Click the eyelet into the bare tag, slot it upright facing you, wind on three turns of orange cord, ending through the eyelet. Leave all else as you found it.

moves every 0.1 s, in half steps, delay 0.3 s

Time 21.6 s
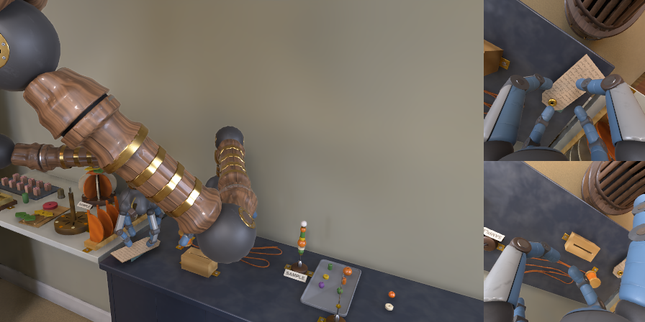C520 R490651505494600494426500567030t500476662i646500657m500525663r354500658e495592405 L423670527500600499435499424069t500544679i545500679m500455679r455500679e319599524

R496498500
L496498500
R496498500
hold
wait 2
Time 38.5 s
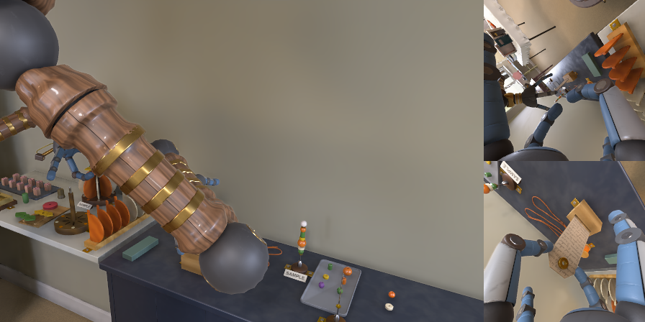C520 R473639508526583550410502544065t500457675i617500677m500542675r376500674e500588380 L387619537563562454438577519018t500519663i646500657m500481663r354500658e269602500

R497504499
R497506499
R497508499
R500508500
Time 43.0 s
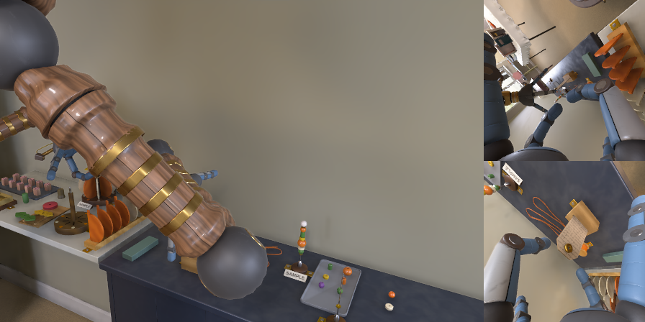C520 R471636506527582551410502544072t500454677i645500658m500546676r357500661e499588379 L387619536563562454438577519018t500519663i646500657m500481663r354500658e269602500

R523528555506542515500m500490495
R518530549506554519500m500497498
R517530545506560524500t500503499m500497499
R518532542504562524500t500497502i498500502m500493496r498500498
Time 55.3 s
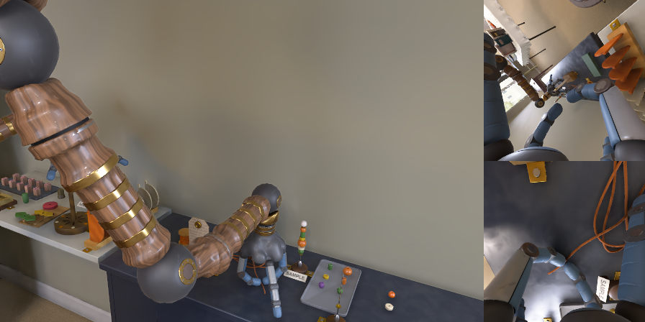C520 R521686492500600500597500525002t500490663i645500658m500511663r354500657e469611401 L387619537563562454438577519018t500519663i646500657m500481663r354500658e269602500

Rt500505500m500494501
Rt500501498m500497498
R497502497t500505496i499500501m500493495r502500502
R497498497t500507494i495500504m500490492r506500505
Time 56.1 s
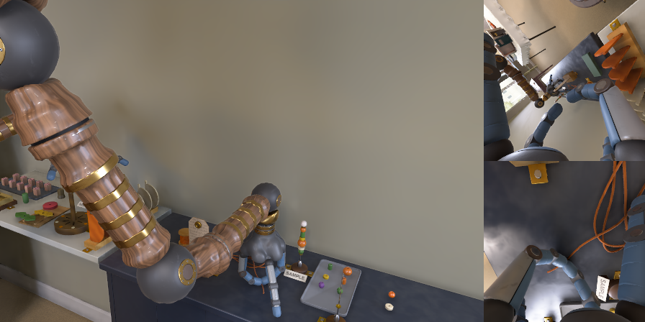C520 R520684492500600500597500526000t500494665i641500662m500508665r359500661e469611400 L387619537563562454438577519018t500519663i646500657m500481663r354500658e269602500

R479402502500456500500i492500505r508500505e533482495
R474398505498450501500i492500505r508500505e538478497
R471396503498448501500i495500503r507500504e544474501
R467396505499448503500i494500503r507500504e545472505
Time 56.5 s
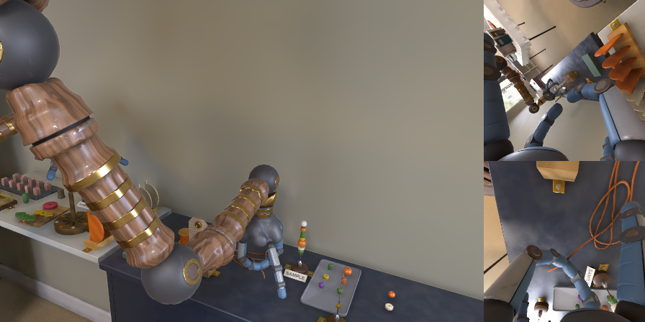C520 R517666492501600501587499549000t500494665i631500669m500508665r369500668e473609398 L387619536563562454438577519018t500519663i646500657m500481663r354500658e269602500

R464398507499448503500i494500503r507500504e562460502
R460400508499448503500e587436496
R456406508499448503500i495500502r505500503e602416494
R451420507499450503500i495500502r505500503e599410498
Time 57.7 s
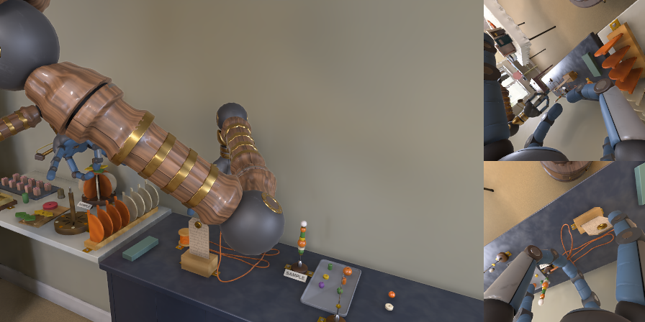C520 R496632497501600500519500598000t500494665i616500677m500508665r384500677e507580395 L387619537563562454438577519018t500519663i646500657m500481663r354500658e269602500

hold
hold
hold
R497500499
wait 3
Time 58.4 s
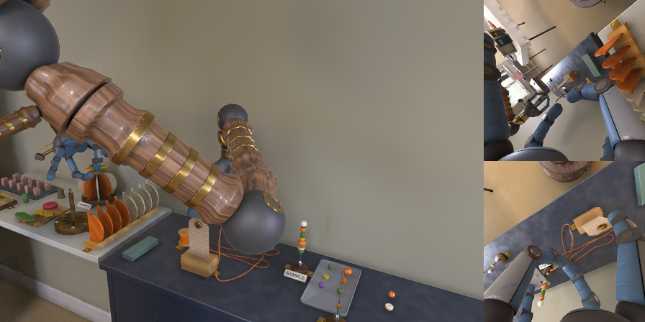C520 R496632497500600500519500598000t500494665i616500677m500508665r384500677e507580395 L387619537563562454438577519018t500519663i646500657m500481663r354500658e269602500

R483498501500490500500t500512490i504500498m500483486r496500498e514480507
R462498503500476500500t500517485m500475478e527462513
R440496508500458500500t500519483i502500499m500472474r498500499e523466523
R421498509502442499500i499500500r501500500e513478531
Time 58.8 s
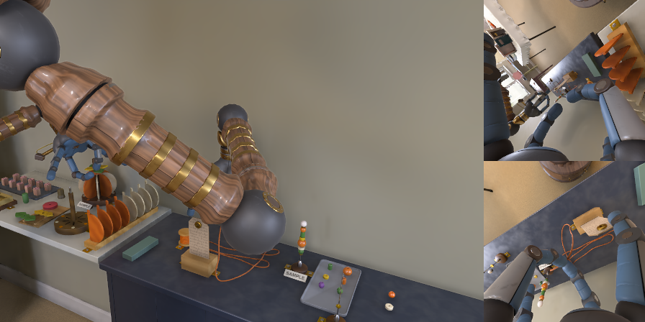C520 R494633497500600500516500599000t500494665i616500677m500508665r384500677e508578395 L387619536563562454438577519018t500519663i646500657m500481663r354500658e269602500

R417500513504436498500i498500501r502500501e508484534
R416502518506436498500i498500501r502500501e507484538
R414506527508438494500
R411512535511438491500t500519482i499500501r501500501
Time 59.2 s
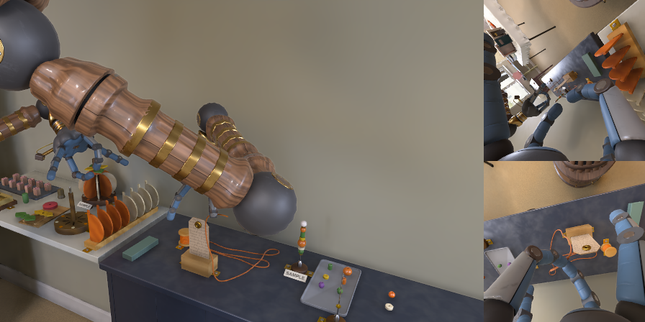C520 R481633499501600501482500598000t500494664i618500676m500508665r382500676e512573399 L387619537563562454438576519018t500519663i646500657m500481663r354500658e269602500

R409520542514438488500
R413530545515440485500r501500500
R422546548514448486500i499500500e475510560
R439560551512456486500e469520554
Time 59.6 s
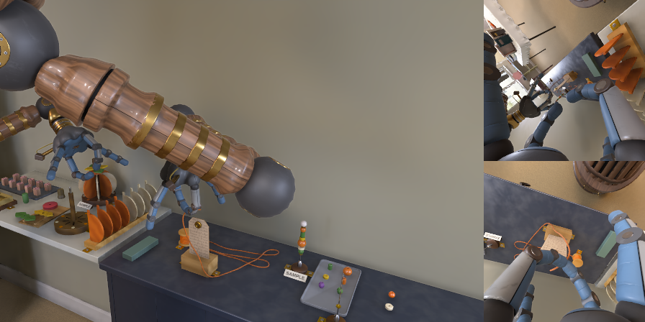C520 R460636508506599511433496574000t500494664i616500677m500508665r383500677e512570413 L387619537563562454438576519018t500519663i646500657m500481663r354500658e269602500

R467560557509470490500
R499550561507484495500
R541536550504494498500
R574524532
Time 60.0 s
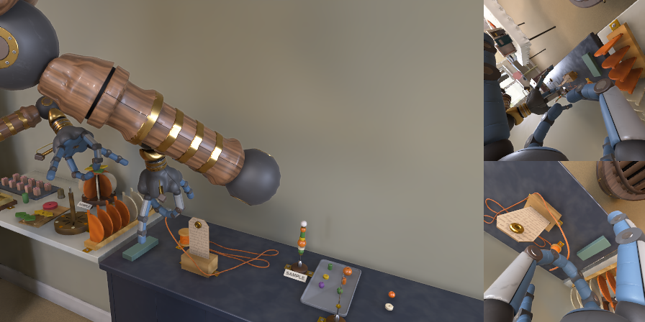C520 R446648521511597521412500547000t500494664i615500677m500508665r385500677e506572426 L387619537563562454438577519018t500519663i646500657m500481663r354500658e269602500

R597514503503500501500
R607508475
R612502457e540476425
R611500449e537472424
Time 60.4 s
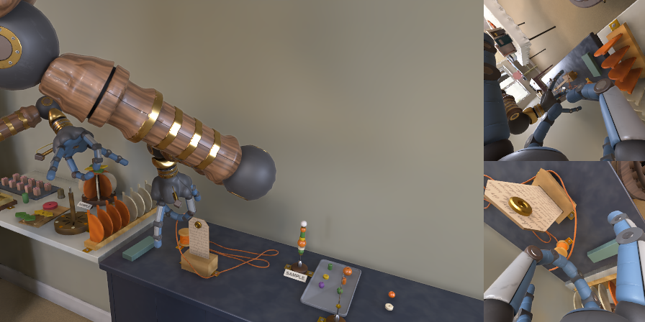C520 R460654528511597522410501543000t500494664i615500677m500508665r385500677e507571425 L387619537563562454438577519018t500519663i646500657m500481663r354500658e269602500

R609500444e532472421
R605500439e528474421
R594498435e523476421
R576498429e517478421
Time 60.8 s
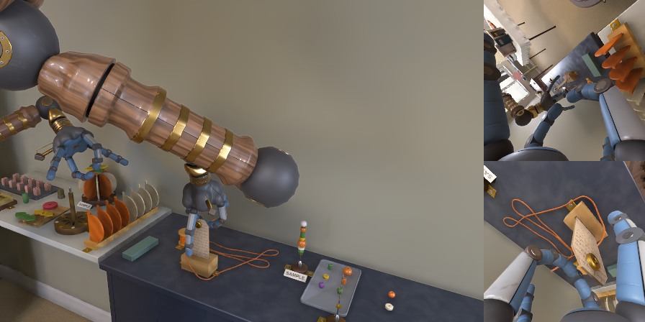C520 R485655518511597523410500543000t500494664i615500677m500508665r385500677e516565407 L387619536564562454438577519018t500519663i646500657m500481663r354500658e269602500

R545498421e509484423
R508498416e501490426
R470498424
R441498438
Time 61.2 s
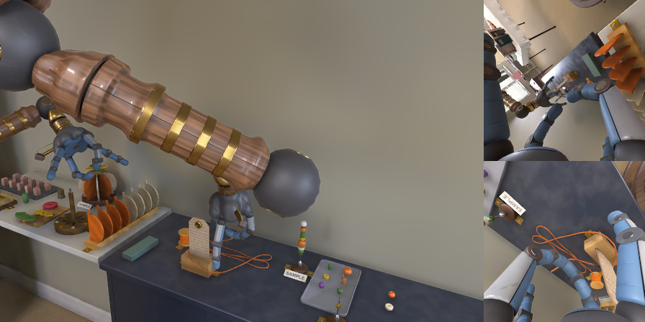C520 R501655502511597524410500543000t500494664i615500677m500508665r385500677e520560388 L388619537563562454438577519018t500519663i646500657m500481663r354500658e269602500

R415500462
R400500488
R391500515
R386500533
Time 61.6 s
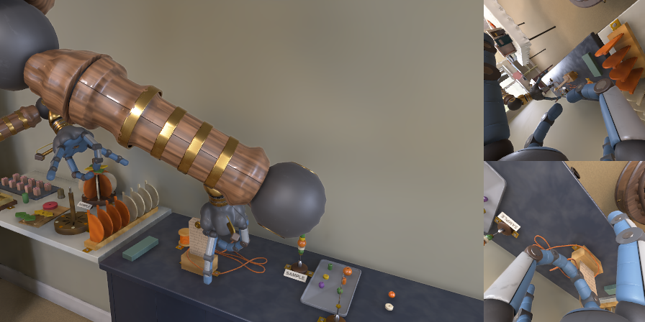C520 R490655489511596524410500544000t500494664i615500677m500508665r385500677e517562377 L387619536563562454438577519018t500519663i646500657m500481663r354500658e269602500

R387500545
R391498554
R399498564
R411498572
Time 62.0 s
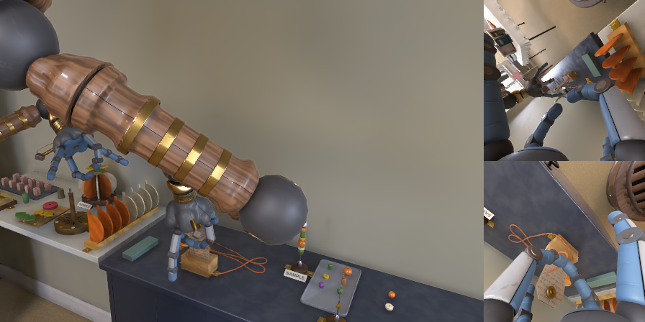C520 R465655495511597523410500544000t500494664i615500677m500508665r385500677e513572391 L387619537563562454438576519018t500519663i646500657m500481663r354500658e269602500

R436498581
R466498586
R500500582
R530498576
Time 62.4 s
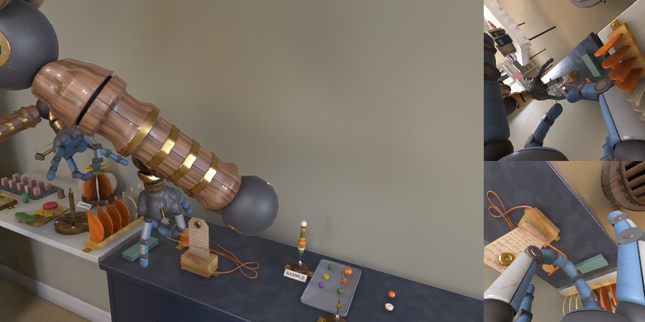C520 R446655511511597523410500544000t500494664i615500677m500508665r385500677e503581414 L387619537563562454438576519018t500519663i646500657m500481663r354500658e269602500

R563496552
R585496523
R602498490
R611498469e541474437
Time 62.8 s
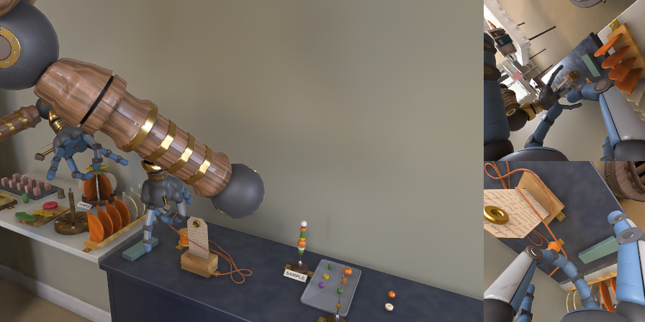C520 R451655528511597522410501544000t500494664i615500677m500508665r385500677e501579425 L387619537563562454438577519018t500519663i646500657m500481663r354500658e269602500

R611498456e542472428
R609498446
R606498443498502501500
R601498440496502502500
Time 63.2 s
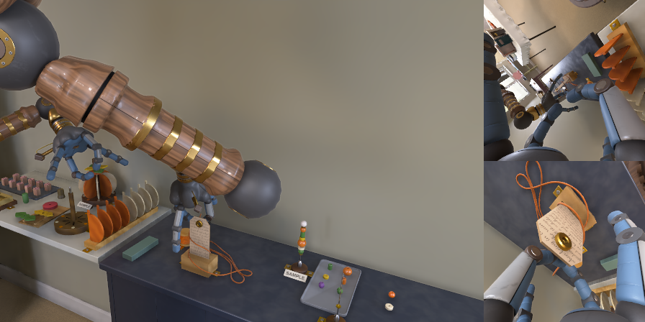C520 R475655523511597523410500543000t500494664i615500677m500508665r385500677e510574412 L387619536564562454438577519018t500519663i646500657m500481663r354500658e269602500

R593498433494500502500
R586498425493500503500
R580498417491500504500e518466434
R576498407491500504500e516464430
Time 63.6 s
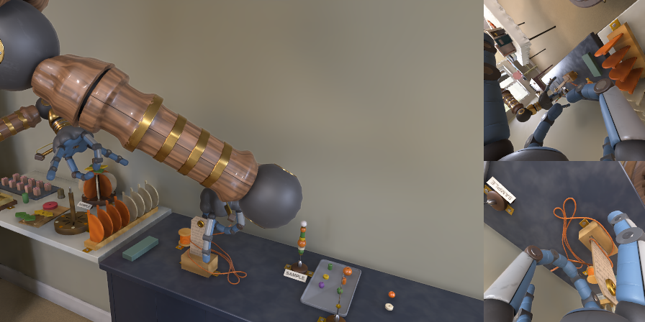C520 R497655510510597521410500544000t500494664i615500677m500508665r385500677e515568395 L387619537564562454438577519018t500519663i646500657m500481663r354500658e269602500

R576498403493500503500
R576498401493500503500
R575498399493500503500
R575498399494500502500
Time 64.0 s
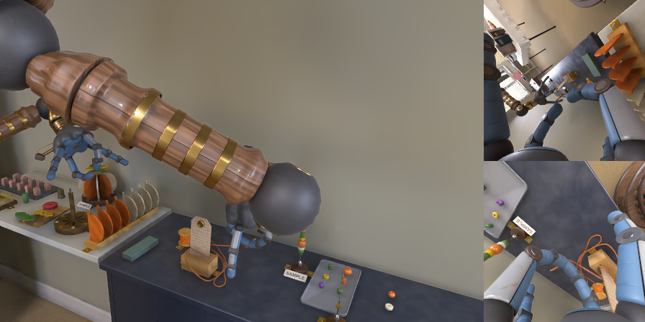C520 R515655490507599515410500544000t500494664i615500677m500508665r385500677e518561377 L387619536563562454438577519018t500519663i646500657m500481663r354500658e269602500

R571498401496500502500
R566498403496502500500e493470438
R541496416496502500500
R515492433496500502500
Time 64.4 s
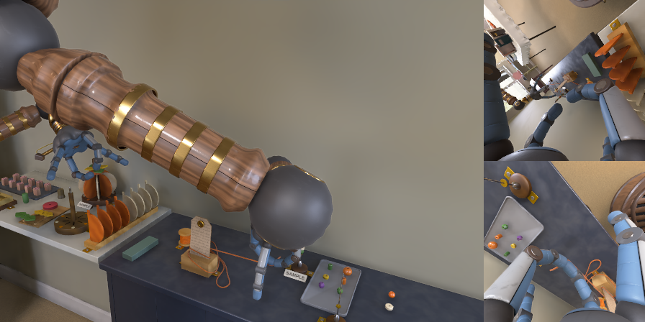C520 R531655468505599512410499543000t500494664i615500677m500508665r385500677e517555359 L387619537563562454438577519018t500519663i646500657m500481663r354500658e269602500

R503492462496500502500
R499496487
hold
hold
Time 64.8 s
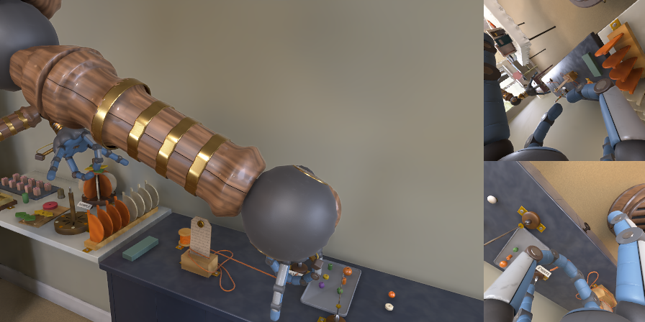C520 R537654453504599510410499544000t500494664i615500677m500508665r385500677e515552350 L388619536563562454438576519018t500519663i646500657m500481663r354500658e269602500

R498498501
hold
L495498498
R498496501
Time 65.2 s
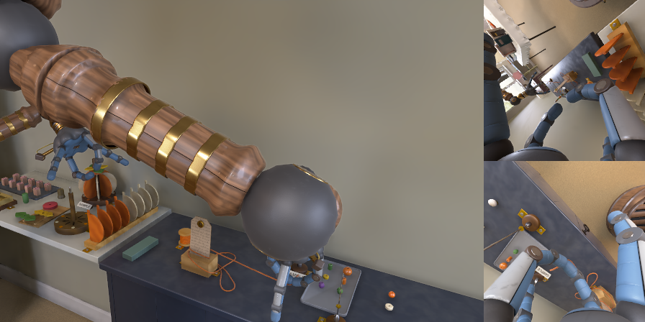C520 R537654453504600509410500544000t500494664i615500677m500508665r385500677e515551349 L388619536563562454438576519018t500519663i646500657m500481663r354500658e269602500

hold
hold
hold
R458484503496500502500
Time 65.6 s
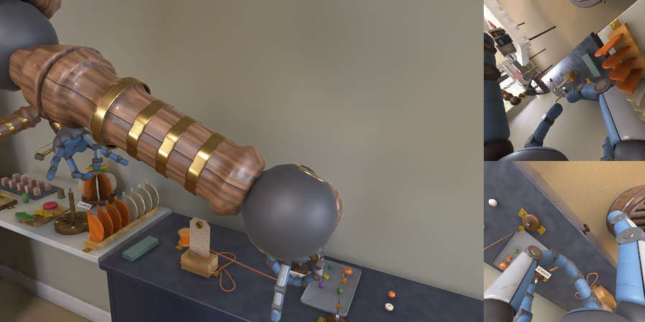C520 R537654453504600509410500544000t500494664i615500677m500508665r385500677e515551349 L387619536563562454438576519018t500519663i646500657m500481663r354500658e269602500

R418470511494500502500
R399462523494500502500
R392460532
R390460537
R393460538498498501500e516504548
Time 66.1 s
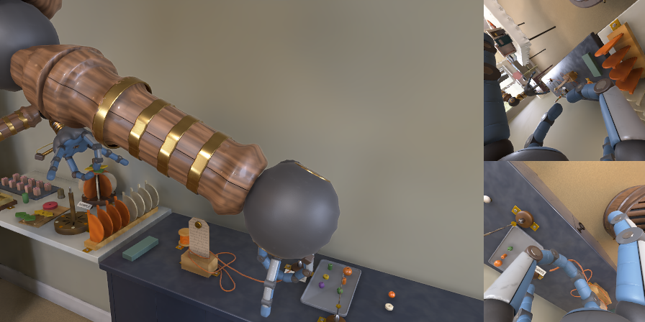C520 R526650455503600507410500544000t500494664i615500677m500508665r385500677e516551351 L387619536563562454438576519018t500519663i646500657m500481663r354500658e269602500

R393462545
R395464548
R394468553503500501500
R393474556
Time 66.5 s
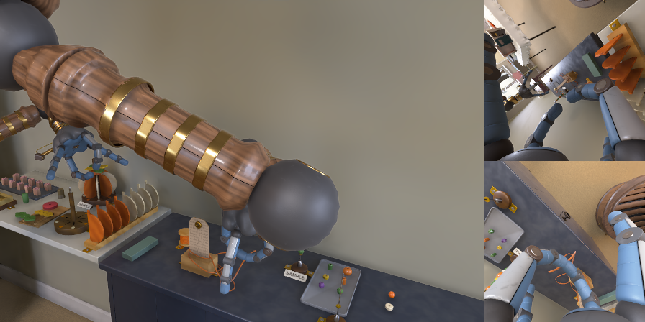C520 R502641463503600505410501544000t500494664i615500677m500508665r385500677e519552361 L387619536563562454438576519018t500519663i646500657m500481663r354500658e269602500

R393482556502500499500
R391486556502500499500
R389492557502500499500
R390498559504500498500
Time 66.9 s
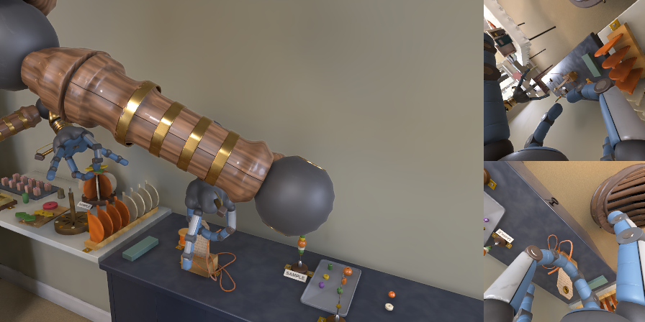C520 R479635476503600506410500544000t500494664i615500677m500508665r385500677e519559379 L387619536563562454438576519018t500519663i646500657m500481663r354500658e269602500

R393504560506500498500
R395508561506498498500
R401516565510498498500
R410524570512500497500
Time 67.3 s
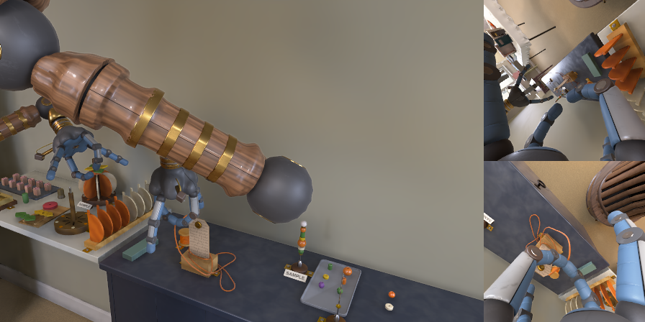C520 R455634489505600508410501544000t500494664i615500677m500508665r385500677e514568404 L387619537563562454438576519018t500519663i646500657m500481663r354500658e269602500

R416532574513500495500
R425538579515500494500
R436540585515500494500
R450542588511500495500e448510574
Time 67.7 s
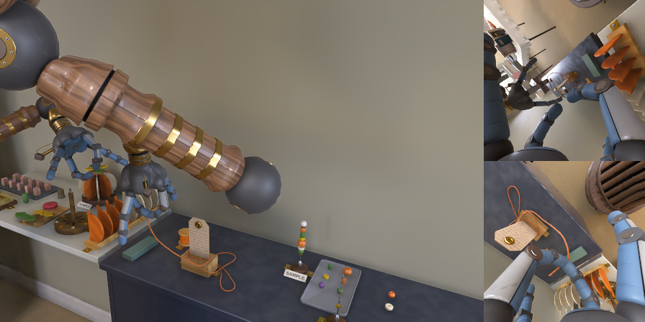C520 R433638505507599514410500544000t500494664i615500677m500508665r385500677e502577427 L387619537563562454438576519018t500519663i646500657m500481663r354500658e269602500

R471540592508498499500
R497532592 L503500497
R535516572 L515502494
R569496545 L533504491
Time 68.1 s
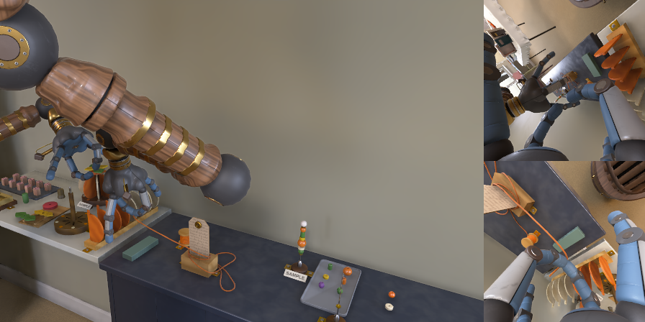C520 R420648525512597521410501544000t500494664i615500677m500508665r385500677e490580444 L387619537563562454438576519018t500519663i646500657m500481663r354500658e269602500

R600482512 L558508484500504500500
R618474485e563472443 L583514480500506500500
R622472471e567470433 L597518479500506500500
R620472465e561472429 L600520480502506499500
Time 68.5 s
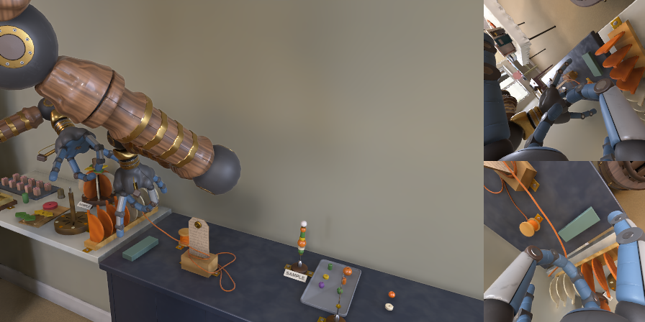C520 R429650539511597522410501544000t500494664i615500677m500508665r385500677e493577444 L392620536563562454439577519018t500519663i646500657m500481663r354500658e273603502

R613474464e553472430 L602520479502506499500
R609476461e546472429 L603520481502504499500
R608482457e541476427 L602520479502504499500
R606488453e537476424 L602520479502506499500
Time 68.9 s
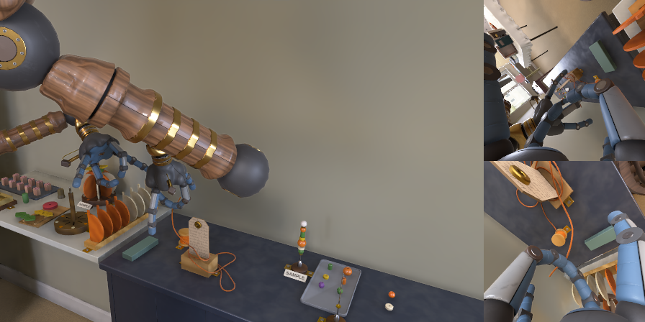C520 R456644533511597523410500543000t500494664i615500677m500508665r385500677e507570428 L413625532560562450440576523018t500519663i646500657m500481663r354500658e287603513

R606496447500502500500e531478420 L604520480501506497500
R606502443501502502500 L603520481501504497500
R601512436502500506500 L598518481502504499500e585478536
R593520431504500509500 L593516483502504499500e583476532
